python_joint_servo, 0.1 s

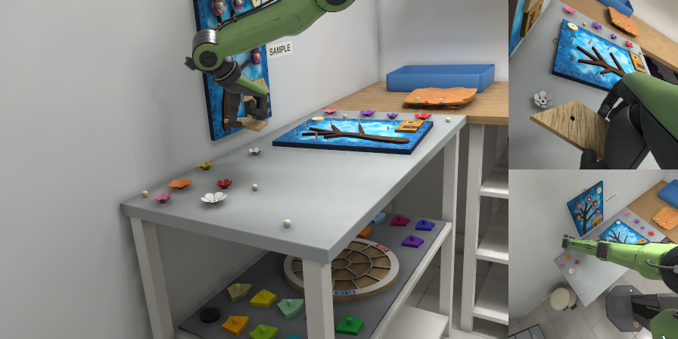R joints 29 29 39 -100 139, 387 -509 107, 1 -4 -100, -94 -34 0, 27, tips 16 18 107, 16 76 108, 7 45 62, -10 42 56. Torso joints 910. Base. Camera 706 580 379, -27 -91 -32, -95 31 -10
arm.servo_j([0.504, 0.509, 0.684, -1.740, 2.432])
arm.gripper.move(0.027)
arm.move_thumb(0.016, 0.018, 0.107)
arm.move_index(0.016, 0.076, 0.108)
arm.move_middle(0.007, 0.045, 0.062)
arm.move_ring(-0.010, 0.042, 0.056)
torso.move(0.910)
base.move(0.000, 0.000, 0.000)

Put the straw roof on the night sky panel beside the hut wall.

arm.servo_j([0.349, 0.568, 0.824, -1.657, 2.380])
arm.gripper.move(0.012)
arm.move_thumb(0.017, 0.034, 0.103)
arm.move_index(0.018, 0.061, 0.102)
